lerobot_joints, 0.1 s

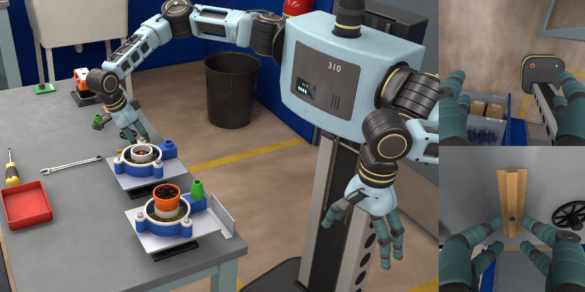R joints 97 70 -118 86 105 -90 114, 383 -426 884, -40 9 -91, -21 -98 0, 22, tips 18 -19 131, 19 19 131, -19 19 131, -19 -19 131. L joints 128 83 -116 124 -80 98 -50, 372 333 1046, 0 0 -100, 0 -100 0, 112, tips 19 66 131, 19 -66 131, -19 -66 131, -19 66 131. Torso joints 706. Base. Camera 1029 686 1682, -55 -64 -54, -77 64 3
{"right_j1.pos": 97.0, "right_j2.pos": 70.3, "right_j3.pos": -118.2, "right_j4.pos": 85.6, "right_j5.pos": 104.7, "right_j6.pos": -90.5, "right_j7.pos": 114.2, "right_grip.pos": 20, "right_thumb_x.pos": 18.3, "right_thumb_y.pos": -19.0, "right_thumb_z.pos": 130.9, "right_index_x.pos": 18.6, "right_index_y.pos": 19.4, "right_index_z.pos": 131.3, "right_middle_x.pos": -18.6, "right_middle_y.pos": 19.1, "right_middle_z.pos": 131.4, "right_ring_x.pos": -18.6, "right_ring_y.pos": -19.0, "right_ring_z.pos": 131.3, "left_j1.pos": 128.2, "left_j2.pos": 83.4, "left_j3.pos": -115.6, "left_j4.pos": 123.8, "left_j5.pos": -79.6, "left_j6.pos": 98.0, "left_j7.pos": -49.8, "left_grip.pos": 100, "left_thumb_x.pos": 18.6, "left_thumb_y.pos": 66.1, "left_thumb_z.pos": 131.0, "left_index_x.pos": 18.6, "left_index_y.pos": -66.1, "left_index_z.pos": 131.0, "left_middle_x.pos": -18.6, "left_middle_y.pos": -66.1, "left_middle_z.pos": 131.0, "left_ring_x.pos": -18.6, "left_ring_y.pos": 66.1, "left_ring_z.pos": 131.0, "t1.pos": 705.7, "forward.pos": 0.0, "left.pos": 0.0, "turn_left.pos": 0.0}

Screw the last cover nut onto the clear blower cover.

{"right_j1.pos": 96.0, "right_j2.pos": 69.9, "right_j3.pos": -118.3, "right_j4.pos": 85.1, "right_j5.pos": 104.5, "right_j6.pos": -89.3, "right_j7.pos": 113.9, "right_grip.pos": 20, "right_thumb_x.pos": 18.1, "right_thumb_y.pos": -19.4, "right_thumb_z.pos": 130.4, "right_index_x.pos": 18.6, "right_index_y.pos": 19.8, "right_index_z.pos": 131.2, "right_middle_x.pos": -18.6, "right_middle_y.pos": 18.6, "right_middle_z.pos": 131.3, "right_ring_x.pos": -18.6, "right_ring_y.pos": -19.1, "right_ring_z.pos": 131.2, "left_j1.pos": 128.2, "left_j2.pos": 83.5, "left_j3.pos": -115.6, "left_j4.pos": 123.8, "left_j5.pos": -79.6, "left_j6.pos": 98.0, "left_j7.pos": -49.8, "left_grip.pos": 100, "left_thumb_x.pos": 18.6, "left_thumb_y.pos": 66.1, "left_thumb_z.pos": 131.0, "left_index_x.pos": 18.6, "left_index_y.pos": -66.1, "left_index_z.pos": 131.0, "left_middle_x.pos": -18.6, "left_middle_y.pos": -66.1, "left_middle_z.pos": 131.0, "left_ring_x.pos": -18.6, "left_ring_y.pos": 66.1, "left_ring_z.pos": 131.0, "t1.pos": 705.8, "forward.pos": 0.1, "left.pos": -0.1, "turn_left.pos": 0.0}
